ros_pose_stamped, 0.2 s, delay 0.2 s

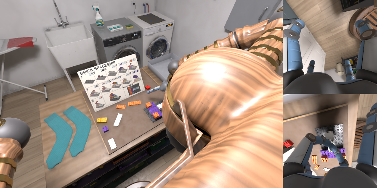R 318 -617 951, 0 0 -100, -26 97 -1, 0, tips 0 -7 162, 140 0 163, 0 8 162, -144 0 159. L 554 476 1067, 0 0 -100, 0 -100 0, 195, tips 0 110 179, 110 0 179, 0 -110 179, -110 0 179. Base. Head -50 48. Camera 86 -63 1665, 43 -50 -75, -76 -65 0
right_pose: {position: {x: 0.3176, y: -0.6170, z: 0.9512}, orientation: {x: -0.132, y: 0.991, z: -0.003, w: 0.001}}
right_gripper: {position: 0.0000}
right_thumb: {thumb_x: 0.0000, thumb_y: -0.0075, thumb_z: 0.1619}
right_index: {index_x: 0.1403, index_y: 0.0000, index_z: 0.1625}
right_middle: {middle_x: -0.0001, middle_y: 0.0078, middle_z: 0.1619}
right_ring: {ring_x: -0.1445, ring_y: -0.0002, ring_z: 0.1589}
left_pose: {position: {x: 0.5542, y: 0.4756, z: 1.0673}, orientation: {x: -1.000, y: 0.000, z: 0.001, w: 0.001}}
left_gripper: {position: 0.1954}
left_thumb: {thumb_x: 0.0000, thumb_y: 0.1097, thumb_z: 0.1788}
left_index: {index_x: 0.1098, index_y: 0.0000, index_z: 0.1788}
left_middle: {middle_x: 0.0000, middle_y: -0.1098, middle_z: 0.1788}
left_ring: {ring_x: -0.1098, ring_y: 0.0000, ring_z: 0.1788}
base: {forward: 0.0000, left: 0.0000, turn_left: 0.000}
head: {pan: -0.866, tilt: 0.844}

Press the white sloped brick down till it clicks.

right_pose: {position: {x: 0.3173, y: -0.6182, z: 0.9335}, orientation: {x: -0.213, y: 0.977, z: -0.001, w: 0.001}}
right_thumb: {thumb_x: 0.0000, thumb_y: -0.0061, thumb_z: 0.1611}
right_index: {index_x: 0.1367, index_y: 0.0000, index_z: 0.1653}
right_middle: {middle_x: -0.0001, middle_y: 0.0047, middle_z: 0.1603}
right_ring: {ring_x: -0.1325, ring_y: -0.0002, ring_z: 0.1682}
left_pose: {position: {x: 0.5544, y: 0.4755, z: 1.0670}, orientation: {x: -1.000, y: 0.000, z: 0.000, w: 0.000}}
base: {forward: 0.0001, left: 0.0000, turn_left: 0.000}
